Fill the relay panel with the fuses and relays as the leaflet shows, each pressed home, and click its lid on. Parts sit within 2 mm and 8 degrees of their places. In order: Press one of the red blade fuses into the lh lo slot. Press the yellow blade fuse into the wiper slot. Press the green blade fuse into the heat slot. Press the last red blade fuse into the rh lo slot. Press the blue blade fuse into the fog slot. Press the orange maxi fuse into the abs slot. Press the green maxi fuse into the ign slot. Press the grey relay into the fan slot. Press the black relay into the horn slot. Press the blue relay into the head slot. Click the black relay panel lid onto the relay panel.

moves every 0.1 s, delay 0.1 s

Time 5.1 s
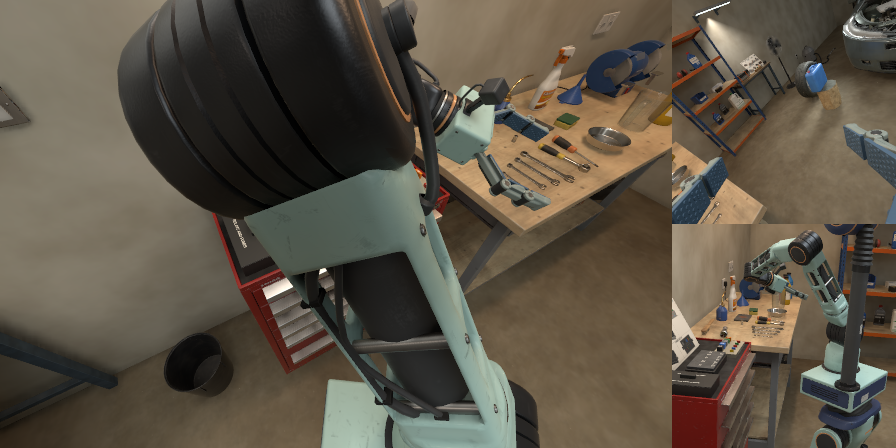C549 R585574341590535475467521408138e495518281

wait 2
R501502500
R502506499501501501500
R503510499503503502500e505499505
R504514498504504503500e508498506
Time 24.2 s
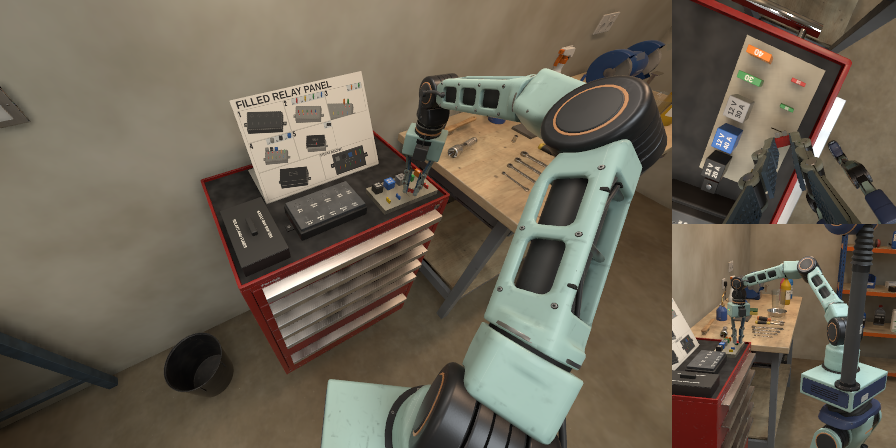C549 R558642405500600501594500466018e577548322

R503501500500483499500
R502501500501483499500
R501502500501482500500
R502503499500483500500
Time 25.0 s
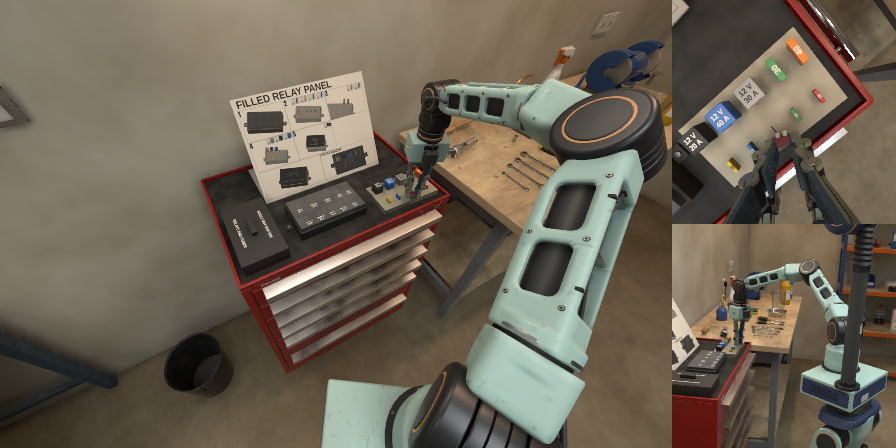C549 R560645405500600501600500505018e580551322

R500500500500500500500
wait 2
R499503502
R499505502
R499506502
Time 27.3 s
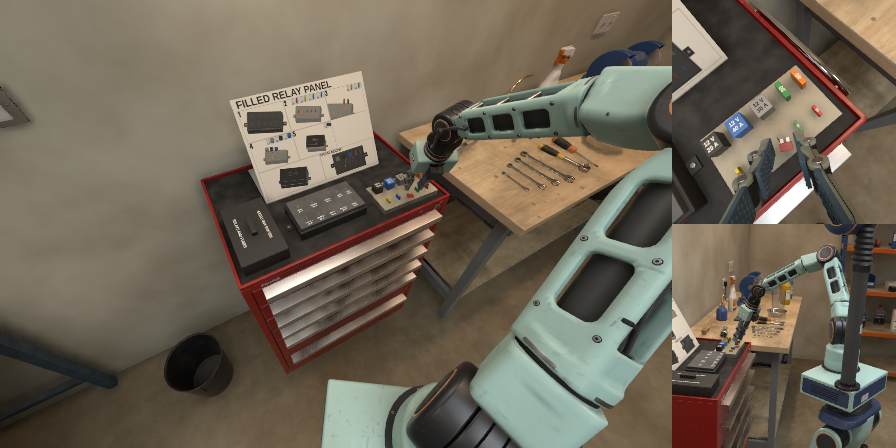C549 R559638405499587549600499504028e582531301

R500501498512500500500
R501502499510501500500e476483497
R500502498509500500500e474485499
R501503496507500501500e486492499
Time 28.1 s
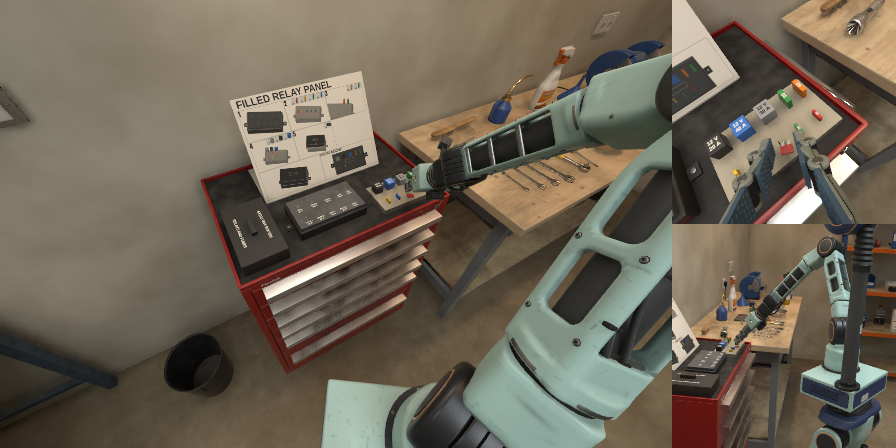C549 R559640403498575566600499504028e577525297

R501500500506500501500
R501500500506500500500
R500503499510500500500
R501505498515500501500
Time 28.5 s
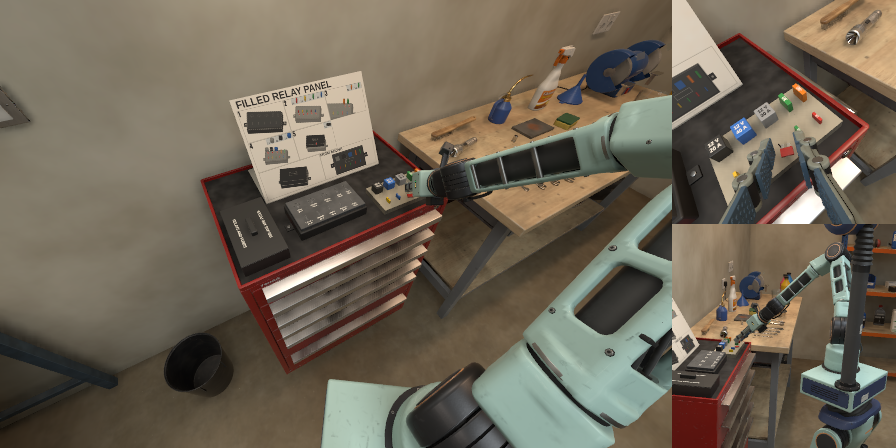C549 R559641402498568573600499504028e592534294

R503504497519500501500
R502504497520500501500
R500505496520500501500
R500506496520500501500
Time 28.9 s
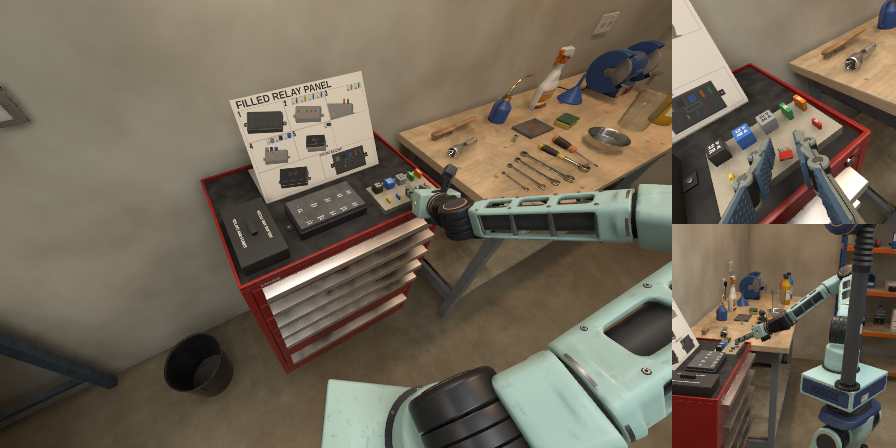C549 R560643401497542591600499503028e614562288

R501507495519500501500
R501508494519500501500
R501508492518500501500
R501507491517500501500
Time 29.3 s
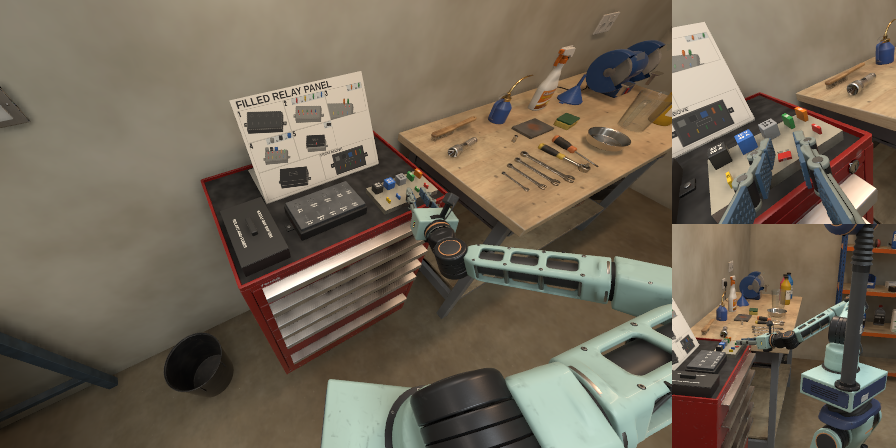C549 R560645398497519598600500503028e623592281

R500505494512500500500e503538488
hold
R499501500
hold
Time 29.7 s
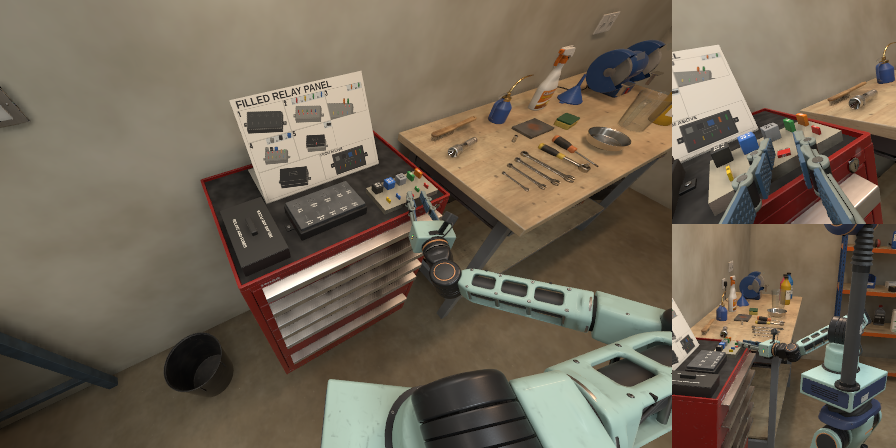C549 R560646397497508600600500503028e623601278

hold
R498502502500499500500
R495504504499498500500
R495505507
R498504509
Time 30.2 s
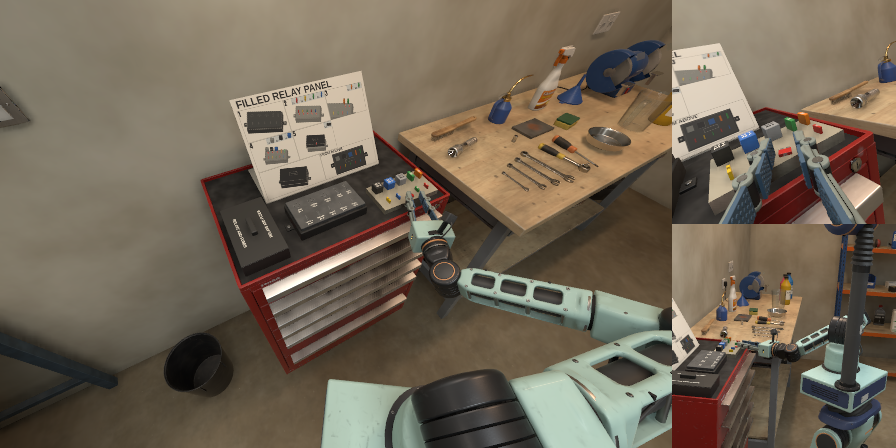C549 R558648398495509599600499505028e623602279

R499503509
R500503508
R500504505
R500505502
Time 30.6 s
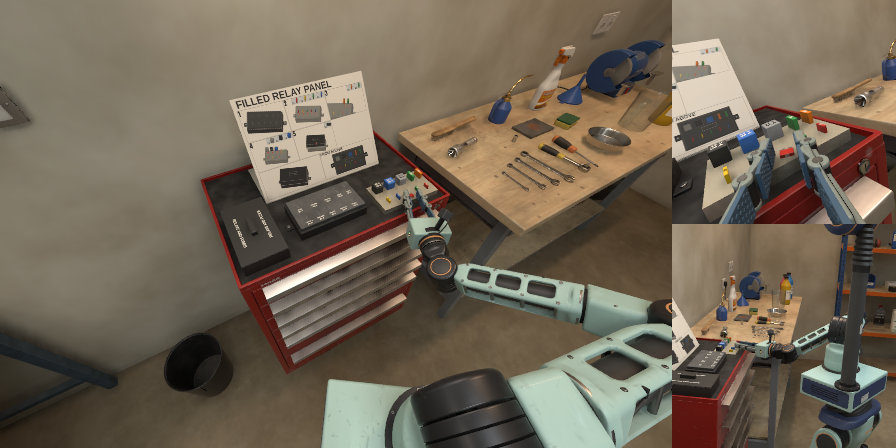C549 R558649402495509599600499505028e622603282

R500504500
R500502500
hold
hold
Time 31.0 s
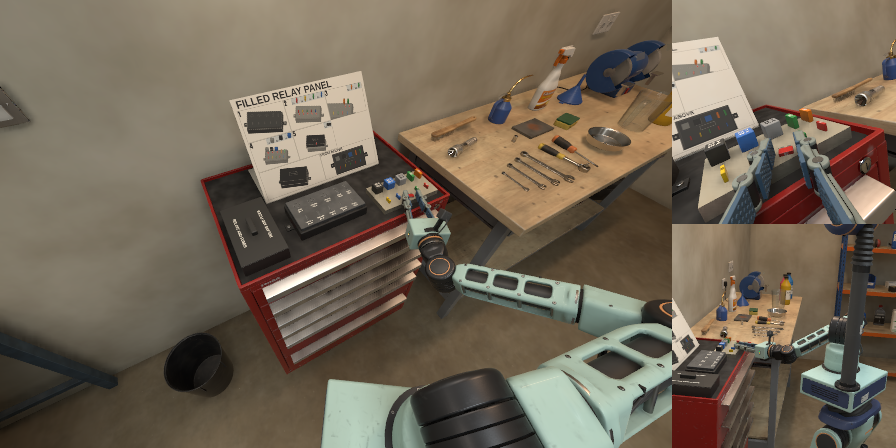C549 R558650402495509600600499505028e622604282

R500502500499500500490
R500501500499500500490
R500501500499500500472
hold
hold
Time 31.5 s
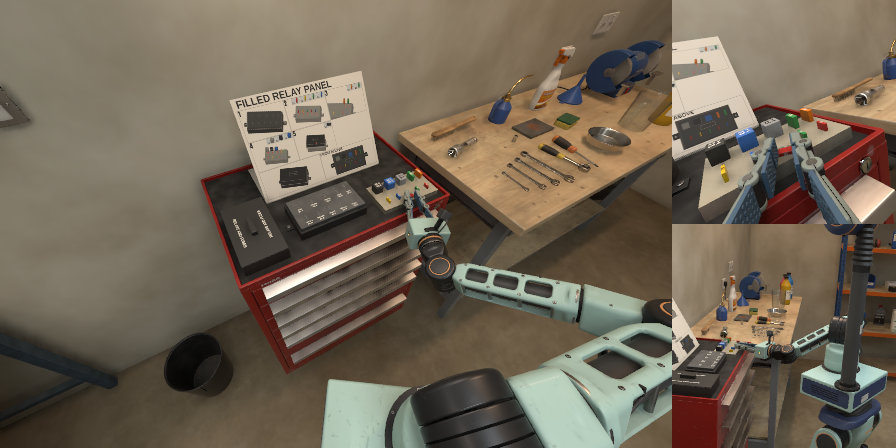C549 R558650402495509599600499505018e622604282

hold
hold
hold
hold
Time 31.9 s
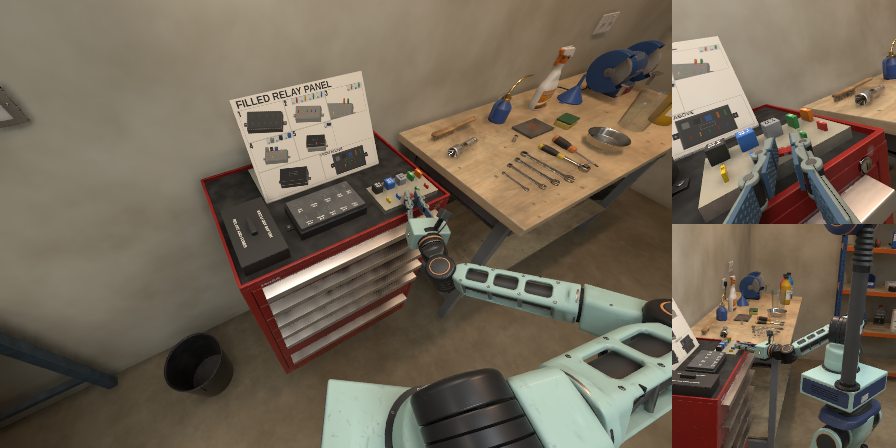C549 R558650402495509599600499505018e622604282

hold
R500493500
R499484500
R493480498
R486482495
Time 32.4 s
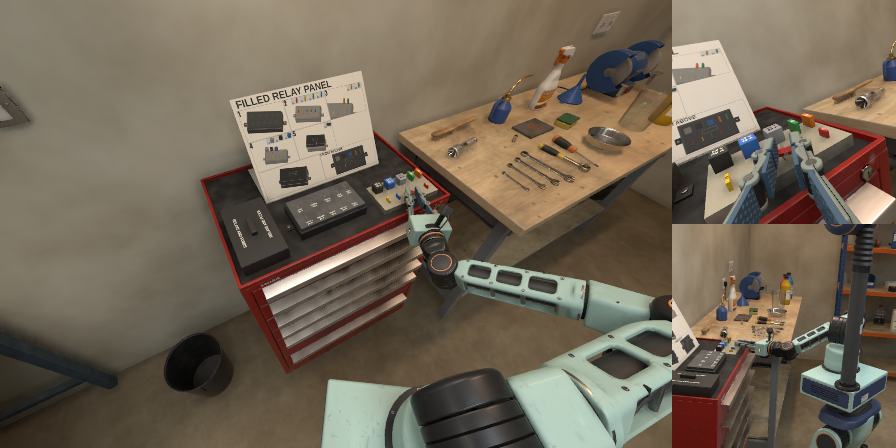C549 R557645402495510599600499505018e622599282

R478485494498500496500
R472488492496500492500
R471492492493499488500
R474494493491498485500
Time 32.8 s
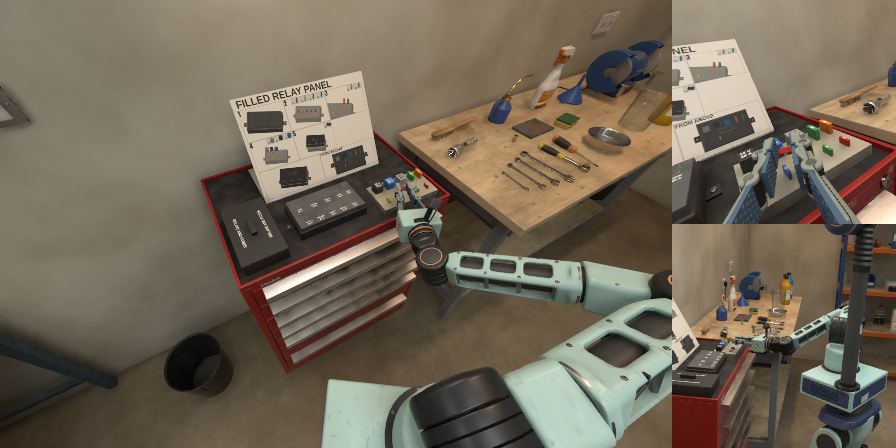C549 R546639398496516599599489506018e619590291

R478495494490497484500e481450527
R479495494489497484500e477450525
R481496494489497484500e475453521
R481497494489496485500
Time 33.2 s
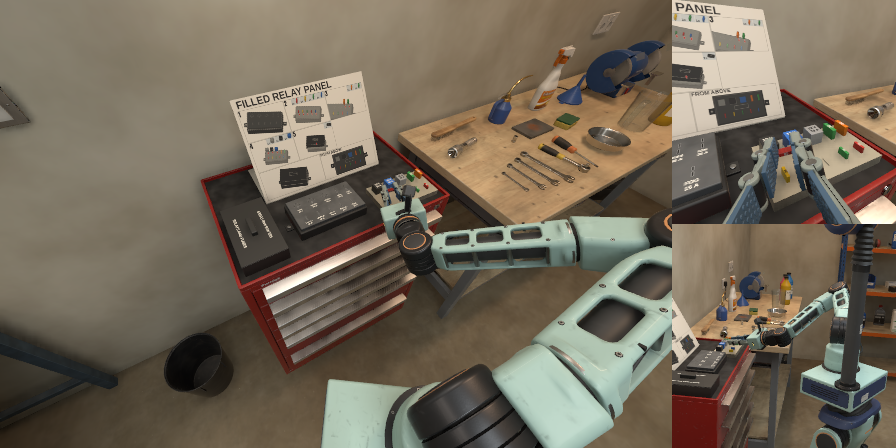C549 R538637396498532595594467513018e610570302

R482497495489495485500
R482497495489495485500
R483498495490494486500
R483498495490493486500
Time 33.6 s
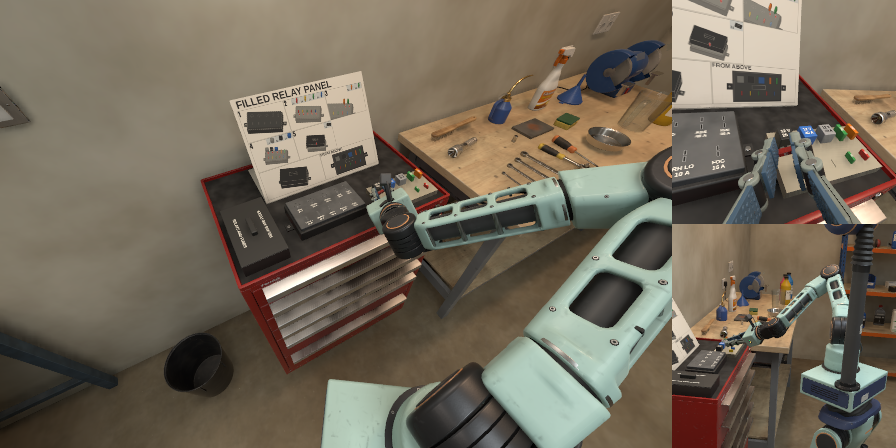C549 R529636393499548588581449529018e598552307

R485498495489493486500
R484497495489493486500
R484498495489492487500
R486498495489492488500
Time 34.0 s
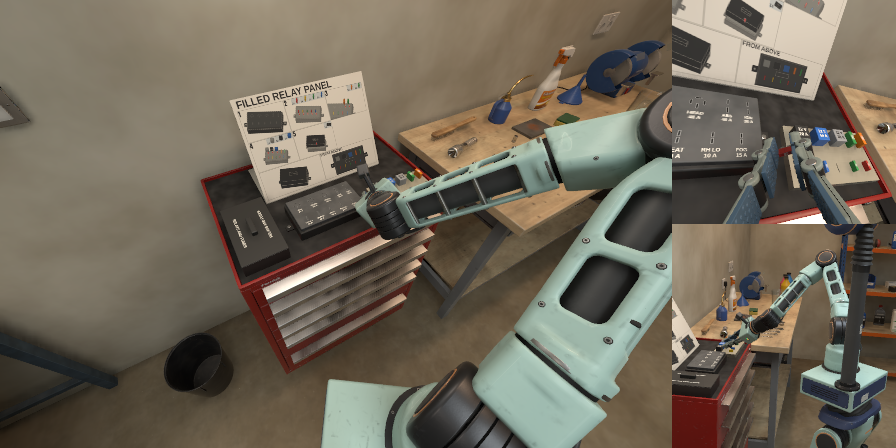C549 R523635391501561579565440546018e583536306

R486499495489491488500
R485499495489491488500
R485499495489490488500
R485498495489490489500
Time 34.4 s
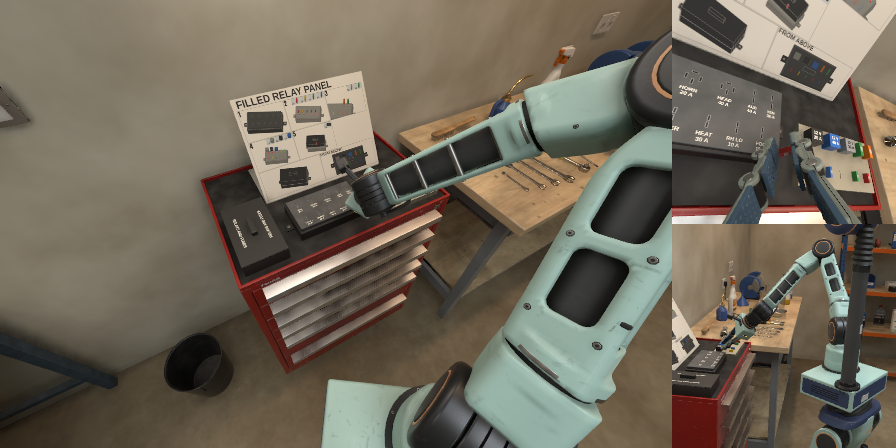C549 R517634390502572570549438562018e570525304

R486498495489490490500e479489497
R485498495488489490500e484494500
R485498495489488490500
R485499495489488491500
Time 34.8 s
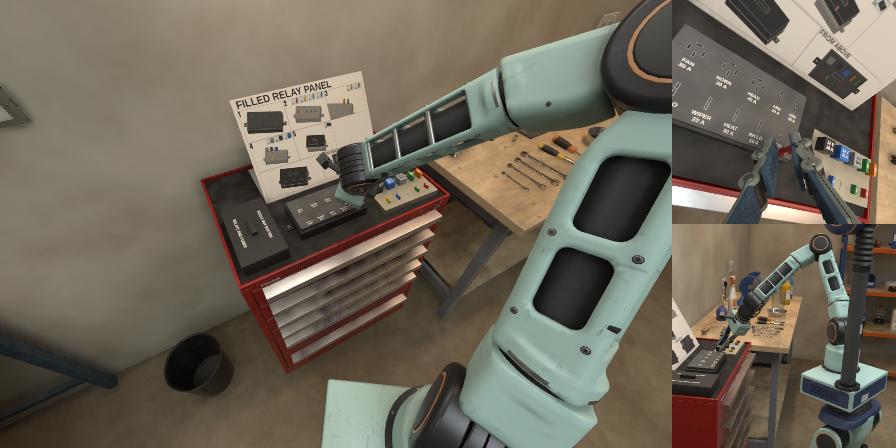C549 R511633388503582557529444578018e562522303

R486499494489488491500
R485499494489488491500
R484498494489487492500
R484499495488487493500
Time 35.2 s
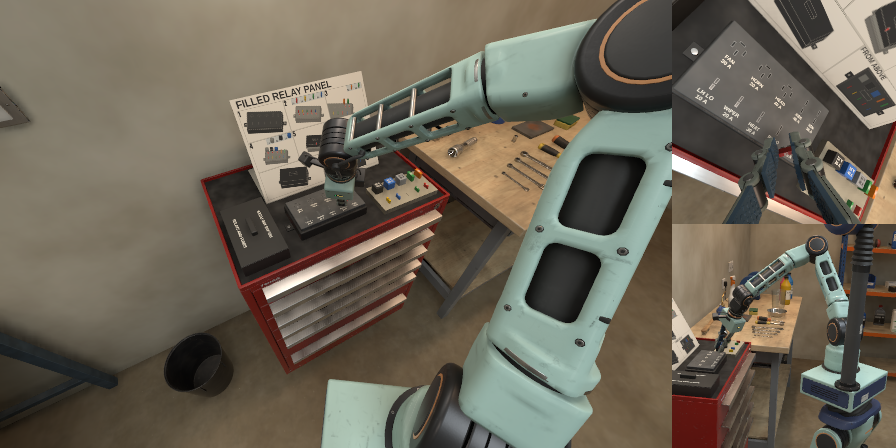C549 R504633385505590544507456589018e561525309

R484499495488487494500
R484499495489487494500
R483498494489486494500
R482499494489486495500
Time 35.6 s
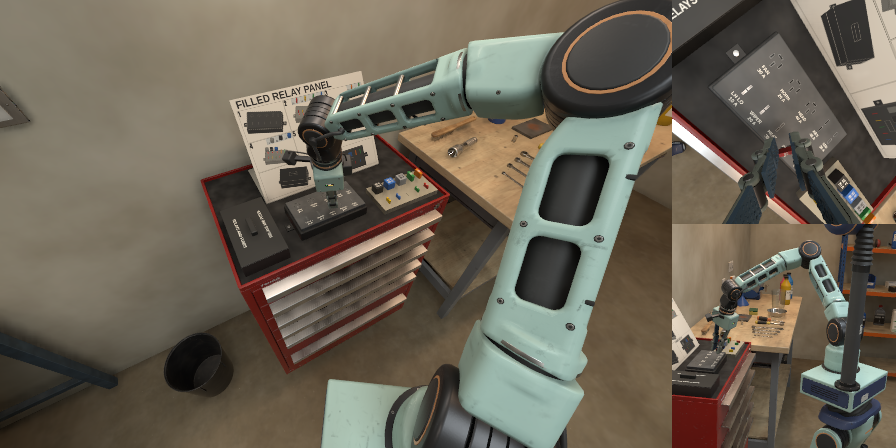C549 R496632383506596527482474595018e559531316

R482499494489486496500
R481499494489486496500
R479499493489486497500
R478501493489486498500
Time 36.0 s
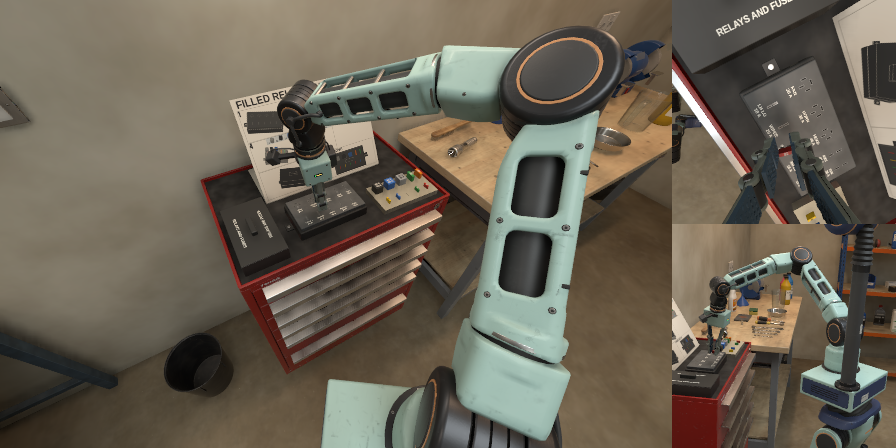C549 R488631380507599514464490593018e555538324

R477502492491488498500
R477504493493492499500
R482507495496496500500
R491510497499498500500
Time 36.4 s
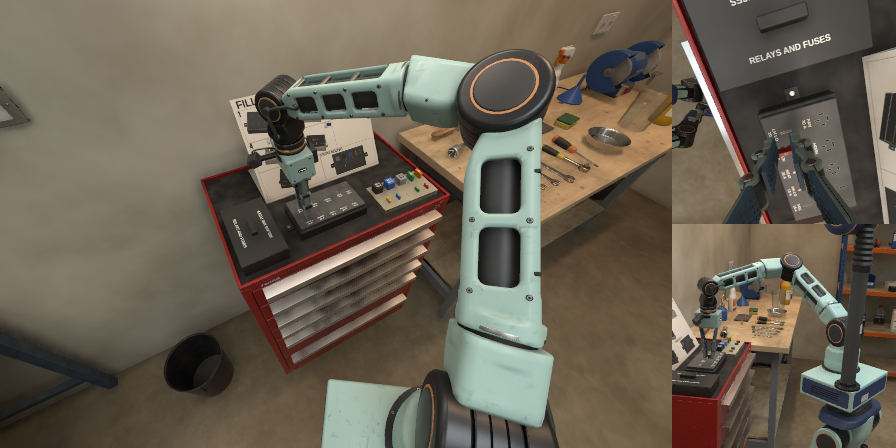C549 R479634377508600504452501588018e548544330

R497507499
hold
hold
R500502501
R500504502501500499500
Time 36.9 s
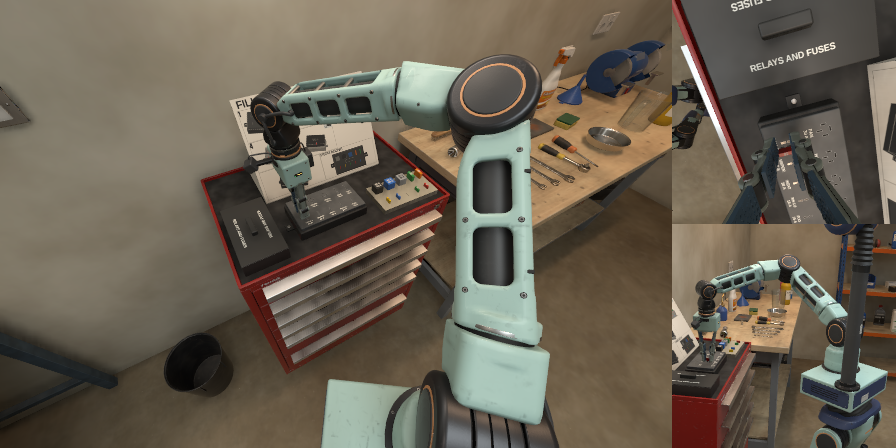C549 R478635377508600504452500587018e547545331

R500506502
R500506501
R500505500
R499505500
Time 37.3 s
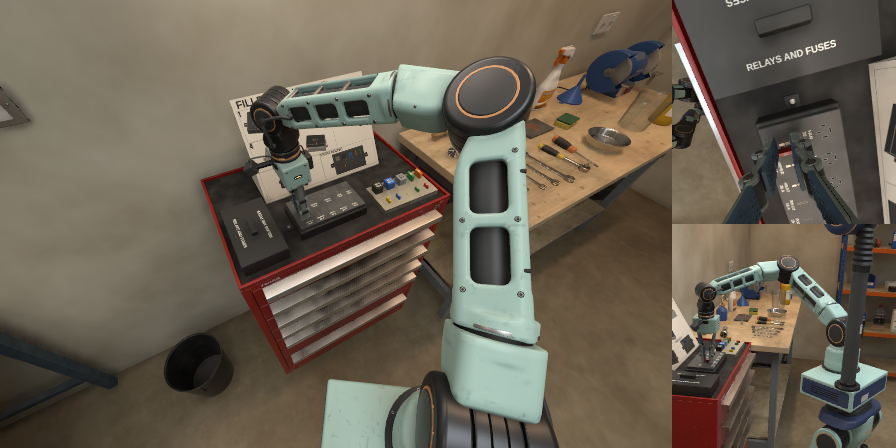C549 R478638378509599505452500587018e546546331

R499505500
R500505500
R500504500499500500500
hold
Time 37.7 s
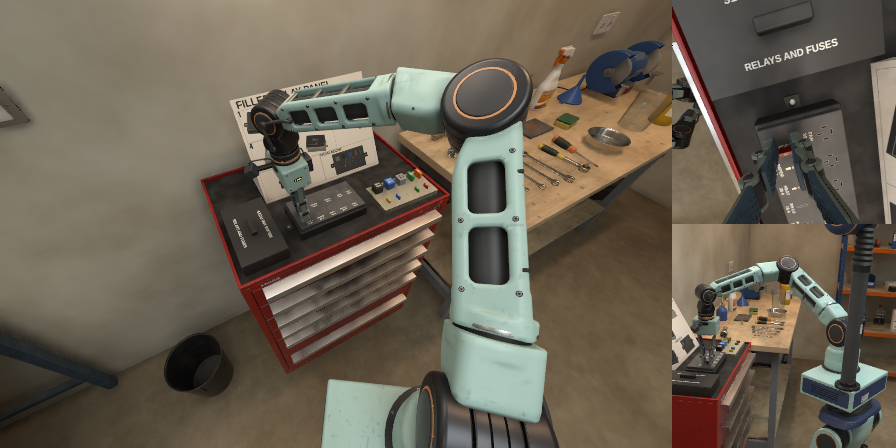C549 R478639378509599505452500587018e546547332

hold
R500504499
hold
R500507499
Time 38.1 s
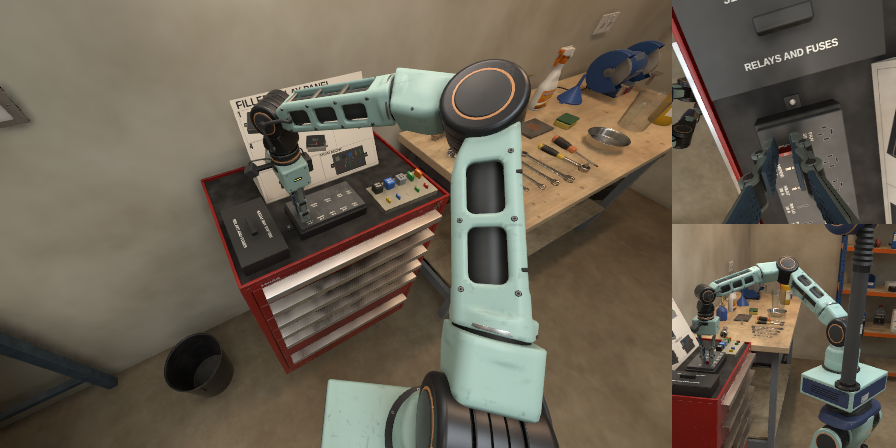C549 R478639378509599505452500587018e545547332

R500510499
R500511499
hold
hold
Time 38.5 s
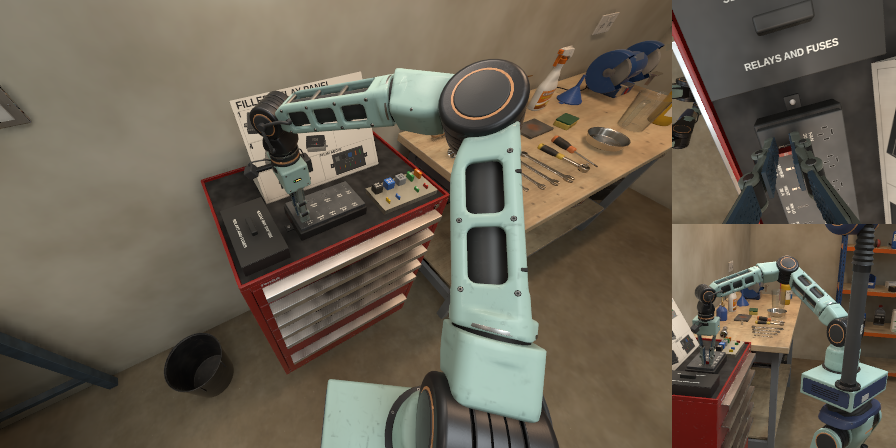C549 R478639378510599506452500588018e545547333

R500513500
R500516500
R500519500
R499522500
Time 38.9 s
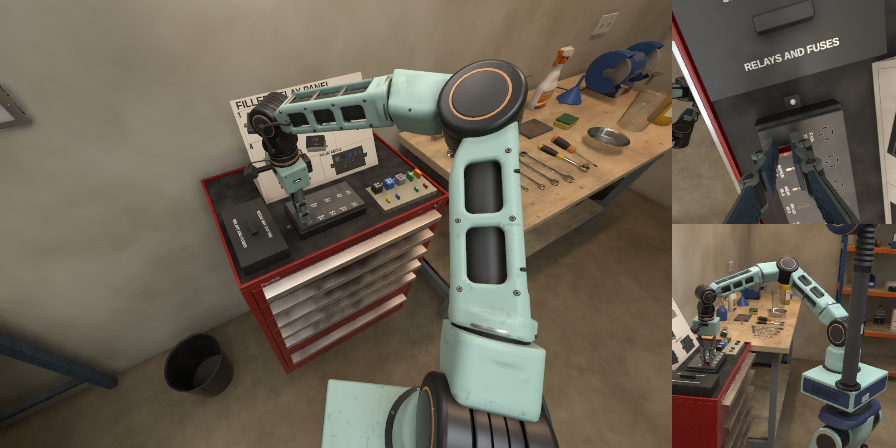C549 R478640379510599506452499588017e544547333

hold
R500518500
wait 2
R500509500
R500502500498500502510
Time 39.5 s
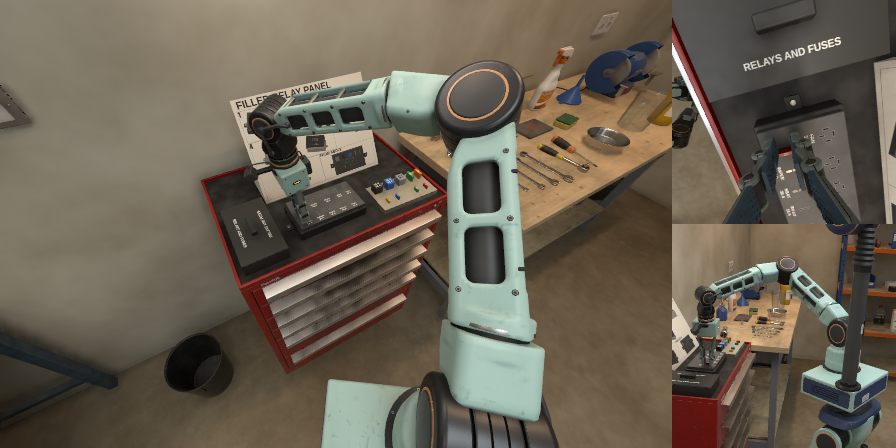C549 R478640379510599506452500588017e544547333

R500500500
hold
hold
hold
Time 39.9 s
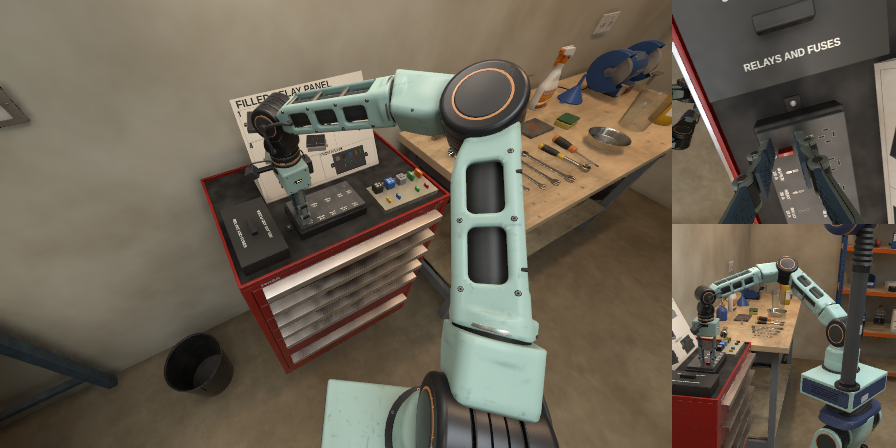C549 R478640378509599505452500588028e546547332

hold
R500492500
R502484500500502500500
R510483502502506501500
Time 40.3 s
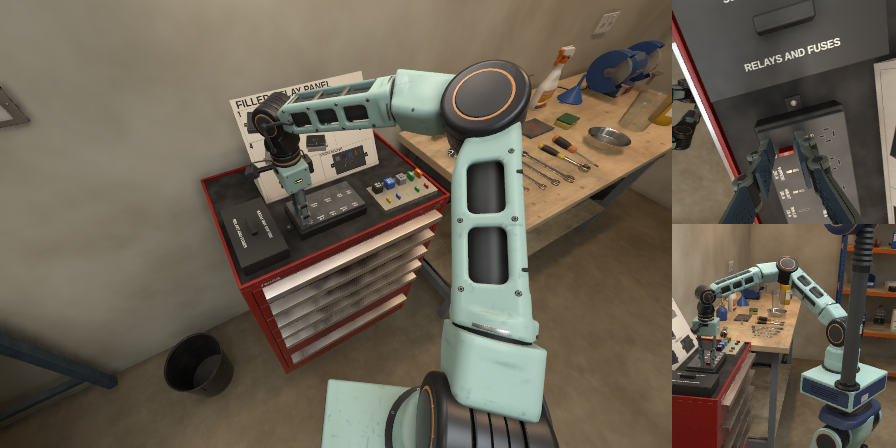C549 R478638378509600504452500588028e546546331

R520487505504511503486
R527492506505515504500e527488486
R529495507505517505500
R527497507505517505500
